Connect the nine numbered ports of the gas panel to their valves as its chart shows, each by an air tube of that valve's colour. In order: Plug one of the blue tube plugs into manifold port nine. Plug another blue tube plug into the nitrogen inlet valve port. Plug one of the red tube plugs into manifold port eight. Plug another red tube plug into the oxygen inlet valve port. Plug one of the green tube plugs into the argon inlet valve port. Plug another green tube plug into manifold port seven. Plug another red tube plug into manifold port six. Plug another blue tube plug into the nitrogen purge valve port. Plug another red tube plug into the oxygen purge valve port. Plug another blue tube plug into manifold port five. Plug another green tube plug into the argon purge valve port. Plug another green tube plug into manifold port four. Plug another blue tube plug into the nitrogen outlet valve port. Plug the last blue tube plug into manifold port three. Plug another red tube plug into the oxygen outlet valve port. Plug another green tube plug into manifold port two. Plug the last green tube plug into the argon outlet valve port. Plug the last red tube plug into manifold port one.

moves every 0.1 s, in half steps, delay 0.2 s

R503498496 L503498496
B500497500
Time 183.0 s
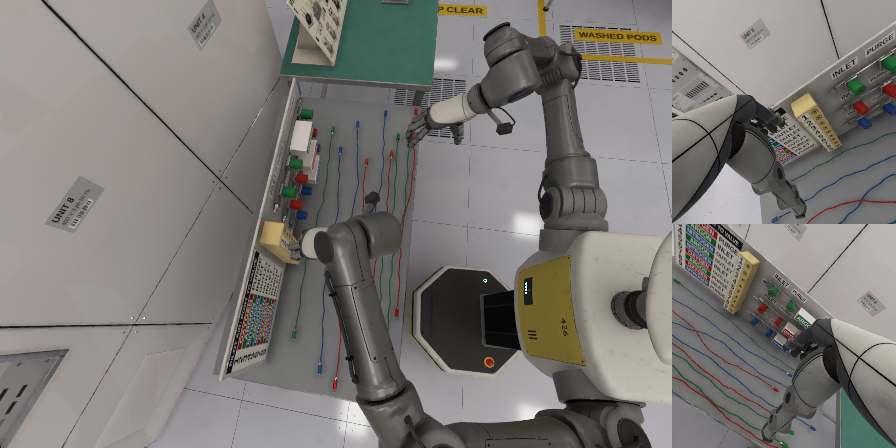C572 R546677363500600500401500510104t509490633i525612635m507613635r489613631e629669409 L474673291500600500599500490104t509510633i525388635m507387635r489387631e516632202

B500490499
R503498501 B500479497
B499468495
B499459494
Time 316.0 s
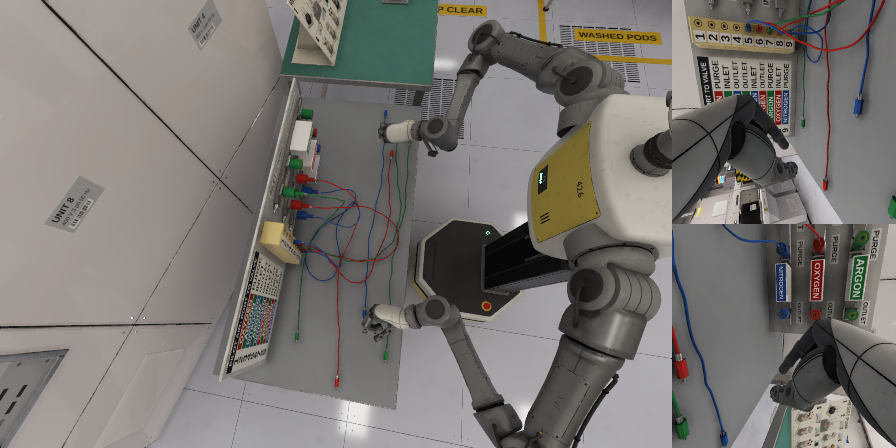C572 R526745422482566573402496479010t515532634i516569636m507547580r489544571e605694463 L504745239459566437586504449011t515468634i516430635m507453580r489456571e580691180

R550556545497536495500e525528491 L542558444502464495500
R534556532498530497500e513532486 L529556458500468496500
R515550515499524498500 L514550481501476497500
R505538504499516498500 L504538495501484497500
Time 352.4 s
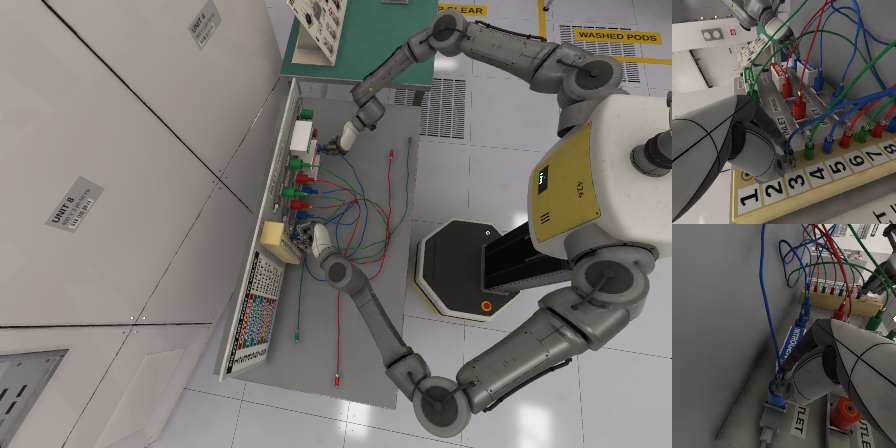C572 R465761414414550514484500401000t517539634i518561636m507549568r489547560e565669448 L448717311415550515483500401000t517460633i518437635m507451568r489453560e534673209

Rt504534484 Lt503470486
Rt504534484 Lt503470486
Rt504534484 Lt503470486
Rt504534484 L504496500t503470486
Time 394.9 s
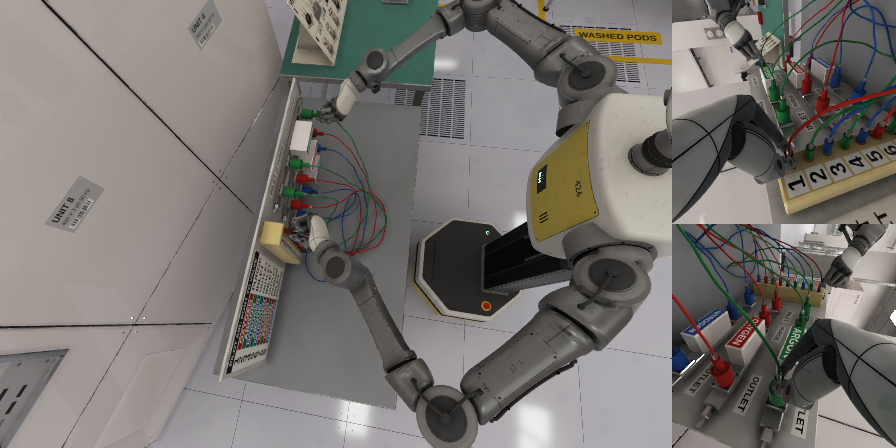C572 R465709414415550514484500401000t517539633i518561634m507548568r489546560e588663465 L448702311415550514483500401000t517462634i517439636m507451567r489453560e533660207

Rt503530486 Lt505466484
Rt503530486 L503498498t505466484
Rt503530486 Lt505466484
Rt503530486 Lt505466484
Rt503530486 Lt505466484
Rt503530486 Lt505466484
Rt503530486 Lt505466484i508536480
Rt503530486 Lt505466484
Rt503530486 Lt505466484
Rt503530486 Lt505466484
R503498498t502519493i503482492 Lt503479492i504523490
R504500500t500503499i500497499 L505498497t501496499i501504499
Rt500499500i499500500 L507498496t500501500i499500500
Ri499500500 Li499500500
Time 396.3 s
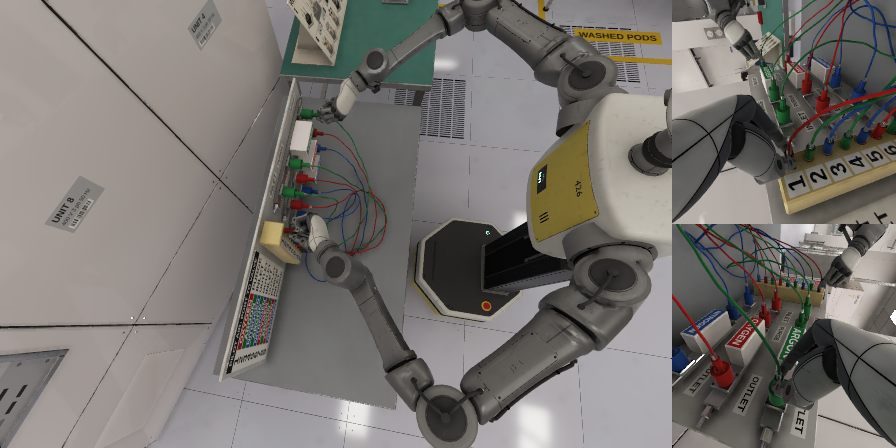C572 R465708414415550514484500401000t517538633i519561634m507548568r489546560e588663465 L448702311415550514484500401001t516462634i519439637m507451567r489453560e533660207

Rt500499500i500500499 Lt500501499i499500499
Lt500501500
R502500499t499497500i500503500 Lt499504500i499497499
Rt499492500i500509500m500500502r500498504 Lt499506500i499492498m500500502r500502504
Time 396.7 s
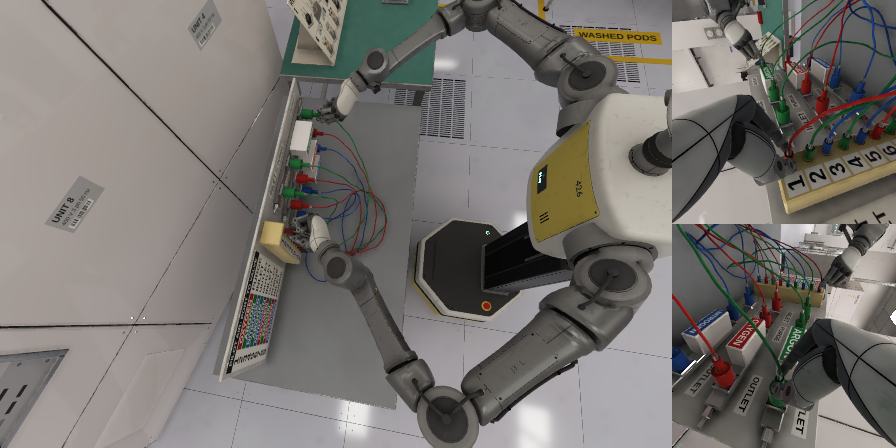C572 R465709414415550514484500401004t516536633i518564635m507548568r489546560e588663465 L448702311415550514484500401004t516464634i517437637m507451567r489453560e534660207

Rt498489501i499514501m500499508r500497507 Lt499508500i499489498m500502508r500501505
R502496499t498488501i499514501m500499506r500498508 Lt498509500i499489500m500501505r500501506
Rt498489501i499512501m499500507r500499506 Lt498510500i500491501m500501507r500501506
Rt498489500i499510500m499500506r500500504 Lt498511500i500491501m499500506
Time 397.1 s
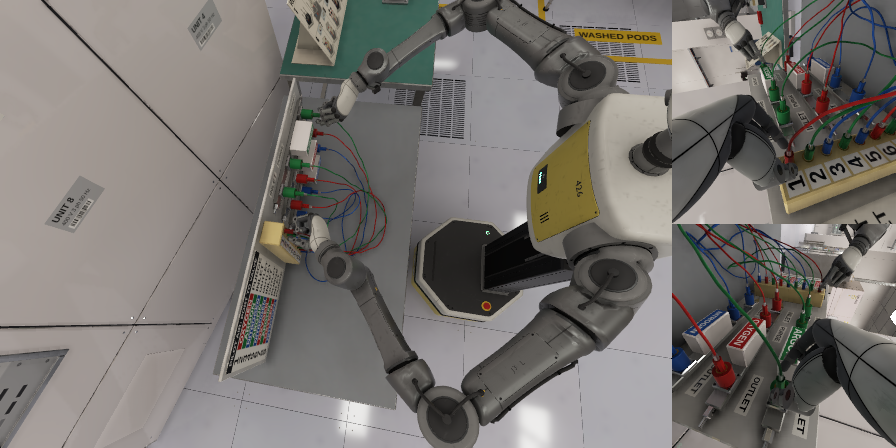C572 R465709414415550514484500401019t515527634i517575635m507547573r489544566e588663465 L449702311415550514484500401016t515471634i516427634m507453573r489454565e534660207

Rt498489500i500510500 Lt498511500i500491500r500501503
Rt498490500i500509500 Lt498511500i500490500r500501502
Rr500500501 Lt498511500i500490500m500500501
Lt499506500
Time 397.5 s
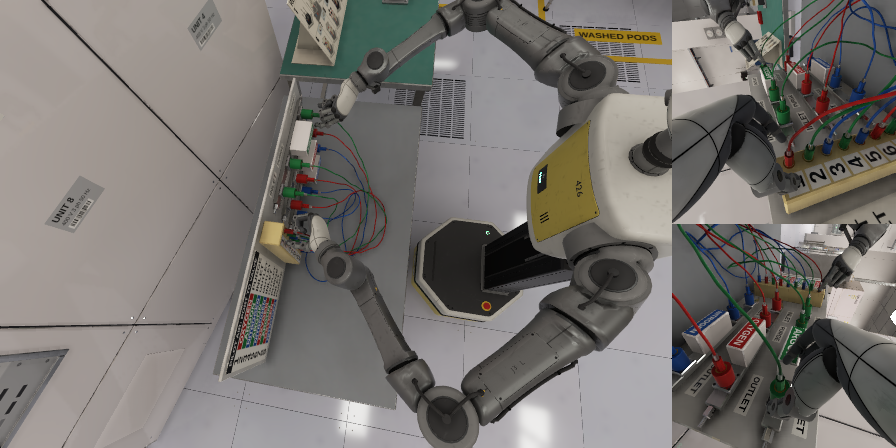C572 R465709414415550514484500401037t513514634i516588635m506547579r489543571e588663465 L448702311415550514484500401033t513483634i516417636m506453579r489456570e534660207

hold
Lt500499500
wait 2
R508494498 L508494498
R522482494 L525482495
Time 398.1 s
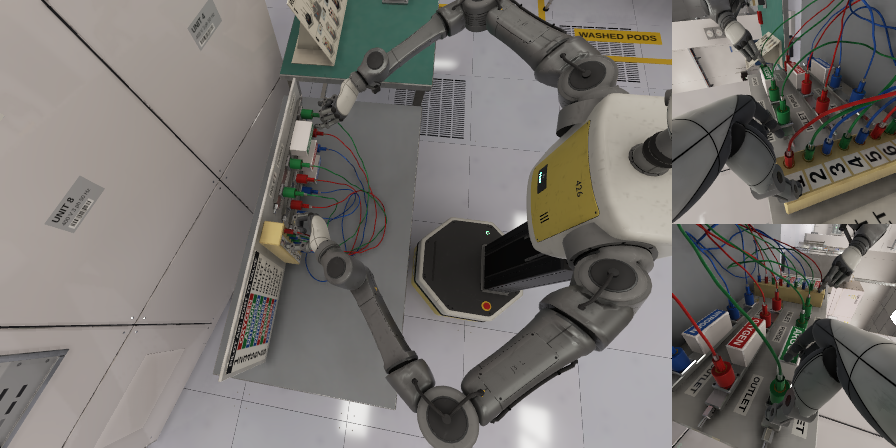C572 R465709414415550514484500401046t512508634i516593636m506547580r489543571e588663465 L448702311415550514484500401046t512492634i516407636m506453580r489457571e534660207

R539472496 L545470482500498500500
R558466502499504498500 L558468456501494497500
R570468511498508497500 L561476436501490493500
R573478523497512495500 L556488420500486491500
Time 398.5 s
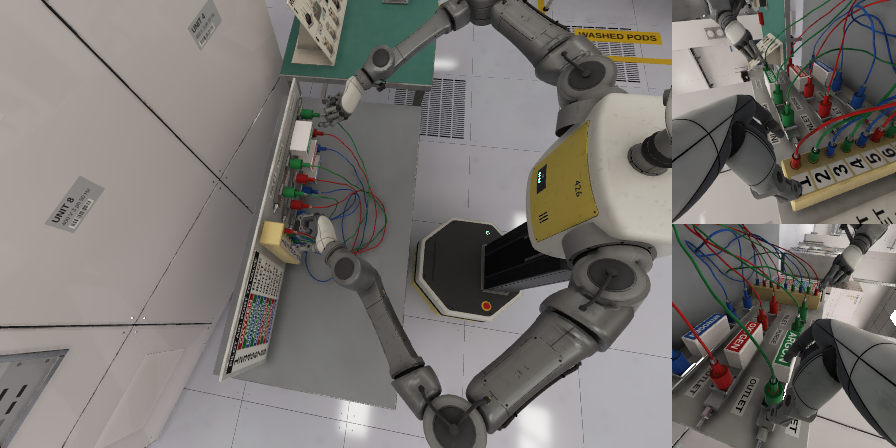C572 R470706414415550514483500401046t512508634i516593636m506547580r489543571e591660467 L454698308415550513485500401046t512492634i516407636m506453580r489457571e536658204

R571492536498516492500 L549500415500484491500
R569500542498518492500 L543508414500482491500
R567500543498518492500 L542516412500482491500
R567502545497518490500 L541524413500482491500
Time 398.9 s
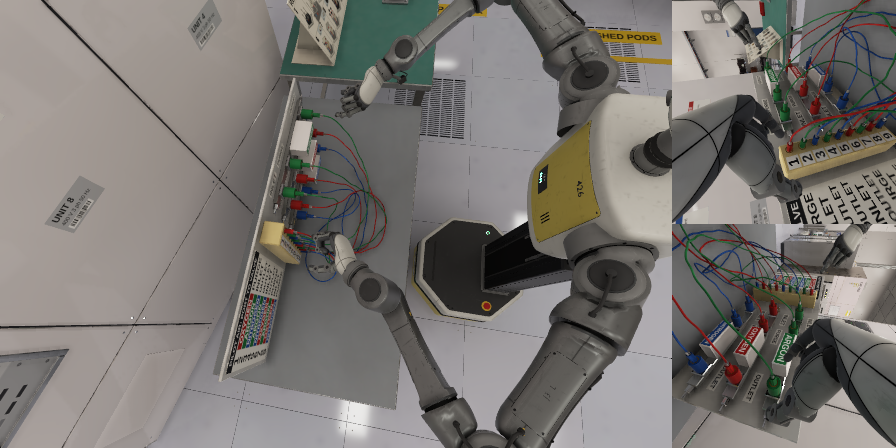C572 R486702420419554522474499404046t512508634i516593636m506547580r489543571e603649472 L466696292417555505495501400046t512492634i516407636m506453580r489457571e547652192

R561506544497518490500 L536532420499482494500
R550520536498516492500 L529540433499484494500
R534532524499514494500 L521548452499488494500
R516536512500508496500 L510546476500492496500
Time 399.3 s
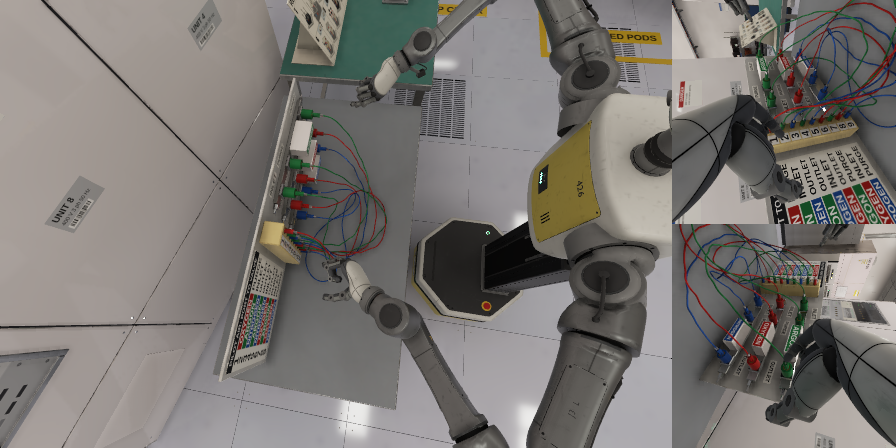C572 R499703429426559531461499408046t512508634i516593636m506547580r489543571e616641474 L474702274420560494508501400046t512492634i516407636m506453580r489457571e561651182

R504530503 L502536495
L500518500
hold
R504496500500502500500
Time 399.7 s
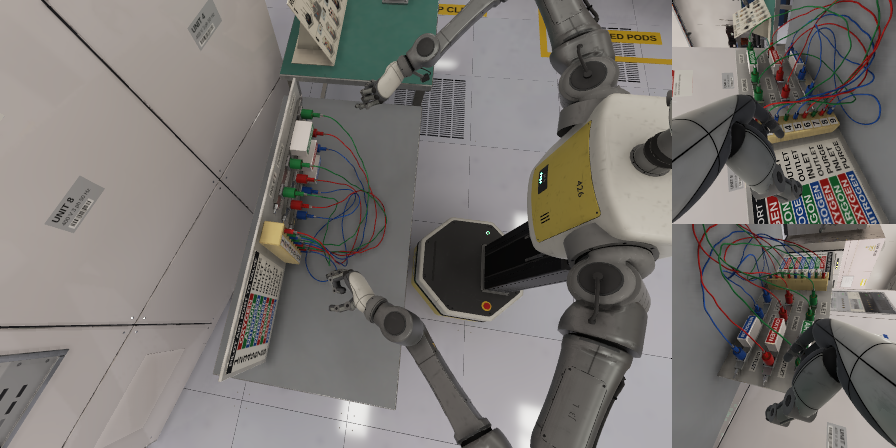C572 R502710432429561534457500410046t512508634i516593636m506547580r489543571e618643475 L475710269422562490513500401046t512492634i516407636m506453580r489457571e564655180

R504498500
hold
hold
hold
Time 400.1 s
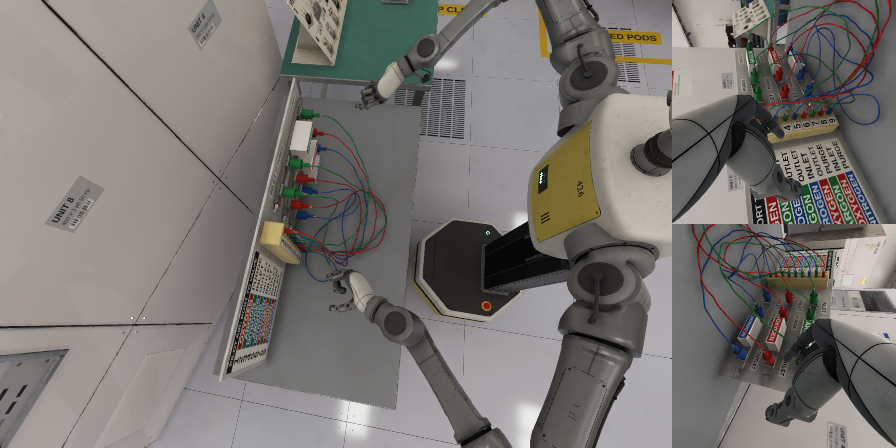C572 R502710432429562535456500410046t512508634i516593636m506547580r489543571e618642475 L476711269422562490513500401046t512492634i516407636m506453580r489457571e564656180

hold
hold
hold
hold
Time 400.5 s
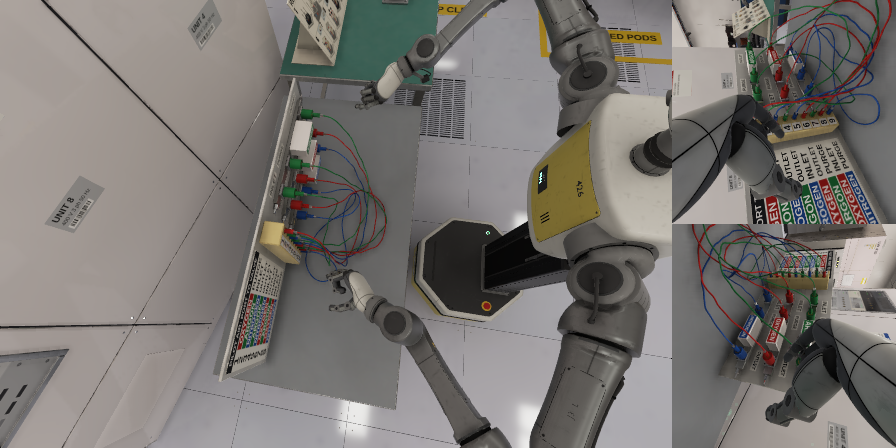C572 R502710432429562535456500410046t512508634i516593636m506547580r489543571e618643475 L475711269422562490513500401046t512492634i516407636m506453580r489457571e564656180

hold
hold
hold
hold
